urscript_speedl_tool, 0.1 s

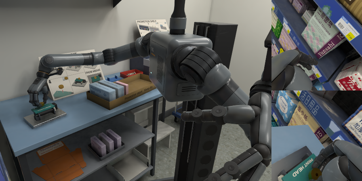R -509 458 907, 1 100 1, -37 1 -93, 22, tips 17 26 123, 25 64 124, 6 65 124, -14 43 56. L 98 194 232, -91 40 11, -7 -41 91, 96, tips 17 13 122, 29 -106 123, 6 -107 125, -18 -107 121. Camera 542, 0 39 92, 100 0 0

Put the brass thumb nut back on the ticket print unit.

speedl(in_tool([-0.009, 0.005, 0.009, 0.00, 0.03, 1.43]), a=5) # right
rq_move(236) # right
set_thumb([0.000, 0.000, 0.000]) # right
set_index([0.000, 0.000, 0.000]) # right
set_middle([0.000, 0.000, 0.000]) # right
set_ring([0.000, 0.000, 0.000]) # right
speedl(in_tool([0.000, 0.000, 0.000, 0.00, 0.00, 0.00]), a=5) # left
rq_move(0) # left
set_thumb([0.000, 0.000, 0.000]) # left
set_index([0.000, 0.000, 0.000]) # left
set_middle([0.000, 0.000, 0.000]) # left
set_ring([0.000, 0.000, 0.000]) # left
